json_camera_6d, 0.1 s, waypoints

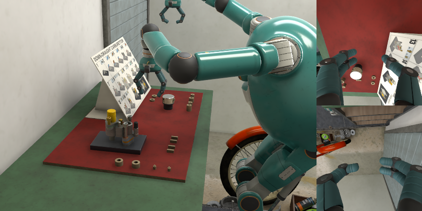R 78 -460 1902, -3 92 39, -98 -9 15, 42, tips 0 -30 129, 12 29 130, -12 29 130. L -31 -55 1360, -1 92 40, -98 -9 18, 58, tips 0 38 145, 12 -37 146, -12 -37 147. Base. Camera 610, 2 -92 -39
{"right": {"position": [0.078, -0.460, 1.902], "rotation": [-0.178, 0.381, -0.907, -0.984, -0.093, 0.154], "gripper": 0.042, "thumb": [0.000, -0.030, 0.129], "index": [0.012, 0.029, 0.130], "middle": [-0.012, 0.029, 0.130]}, "left": {"position": [-0.031, -0.055, 1.360], "rotation": [-0.198, 0.393, -0.898, -0.980, -0.085, 0.178], "gripper": 0.058, "thumb": [0.000, 0.038, 0.145], "index": [0.012, -0.037, 0.146], "middle": [-0.012, -0.037, 0.147]}, "base": [0.000, 0.000, 0.000]}

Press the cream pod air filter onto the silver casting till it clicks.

{"right": {"position": [0.078, -0.459, 1.901], "rotation": [-0.188, 0.371, -0.909, -0.982, -0.093, 0.165], "gripper": 0.041, "thumb": [0.000, -0.030, 0.129], "index": [0.012, 0.029, 0.130], "middle": [-0.012, 0.029, 0.130]}, "left": {"position": [0.007, -0.068, 1.422], "rotation": [-0.174, 0.408, -0.896, -0.985, -0.067, 0.161], "gripper": 0.058, "thumb": [0.000, 0.039, 0.145], "index": [0.012, -0.037, 0.146], "middle": [-0.012, -0.037, 0.147]}, "base": [0.000, -0.001, 0.000]}
